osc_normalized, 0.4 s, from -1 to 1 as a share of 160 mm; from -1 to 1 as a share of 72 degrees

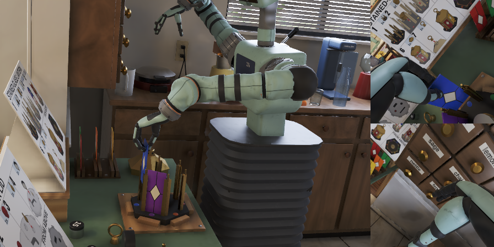R 346 -226 448, 0 0 -100, 100 0 0, 81, tips 13 -10 103, 18 89 104, 3 90 105. L 522 404 205, -1 -4 -100, -99 17 0, 0, tips 13 -34 104, 17 -46 105, 4 -44 104. Base. Camera 745 1551 649, -26 -92 -30, -96 24 11

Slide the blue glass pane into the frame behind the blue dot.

[0.000, 0.000, 0.000, 0.000, 0.000, 0.000, -1.00, 0.000, 0.000, 0.000, 0.000, 0.000, 0.000, 0.000, 0.000, 0.000, -0.002, -0.001, -0.302, -0.001, 0.001, -0.003, 1.00, 0.000, 0.000, 0.000, 0.000, 0.000, 0.000, 0.000, 0.000, 0.000, 0.000, 0.000, 0.000]
